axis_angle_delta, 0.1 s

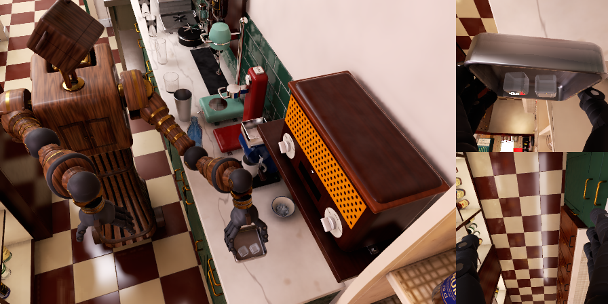R 666 37 343, 0 0 -100, 0 100 0, 126, tips 0 -75 145, 23 74 147, 0 74 147, -23 74 147. L 771 459 200, 52 -2 -85, 6 100 1, 105, tips 0 63 145, 23 -60 146, 0 -60 146, -23 -52 147. Camera 1214 190 1297, -59 23 -77, 32 95 4

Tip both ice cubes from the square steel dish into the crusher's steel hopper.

right position: 0.0 0.0 0.0
left position: -0.1 0.1 0.1; rotation: -0.54 -0.68 0.50 0.1; gripper: 9.0; thumb: 0.0 -1.3 0.2; index: 0.0 0.8 0.1; middle: 0.0 0.9 0.1; ring: 0.0 0.3 0.0
